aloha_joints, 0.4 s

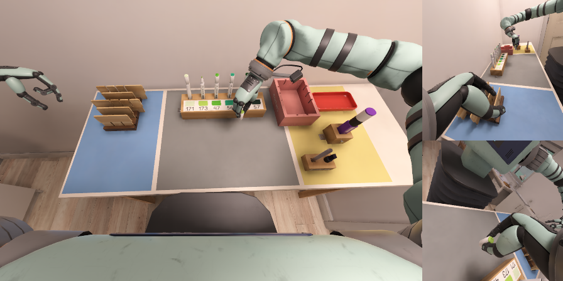R joints 79 53 -72 96 -80 88 77, 410 -90 150, -8 2 -100, -64 77 7, 4, tips 13 27 104, 14 49 106, 5 38 53. L joints 98 94 -120 75 -42 94 87, 407 438 205, -44 -36 -82, -64 77 1, 15, tips 13 -20 104, 13 -59 105, 6 -36 62. Torso joints 248. Base. Head 0 57. Camera 123 1 552, 43 0 -90, 0 -100 0
[1.718, 1.644, -2.091, 1.311, -0.732, 1.645, 1.518, 0.19, 0.013, -0.020, 0.104, 0.013, -0.059, 0.105, 0.006, -0.036, 0.062, 1.387, 0.918, -1.264, 1.680, -1.395, 1.544, 1.345, 0.05, 0.013, 0.027, 0.104, 0.014, 0.049, 0.106, 0.005, 0.038, 0.053, 0.248, 0.000, 0.000, 0.000, 0.000, 0.999]

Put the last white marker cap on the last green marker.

[1.719, 1.646, -2.091, 1.312, -0.732, 1.644, 1.519, 0.19, 0.013, -0.020, 0.104, 0.013, -0.059, 0.106, 0.006, -0.037, 0.062, 1.490, 0.739, -1.222, 1.421, -1.401, 1.458, 1.615, 0.00, 0.014, 0.038, 0.101, 0.015, 0.038, 0.101, 0.005, 0.037, 0.053, 0.248, 0.000, 0.000, 0.000, 0.000, 0.998]
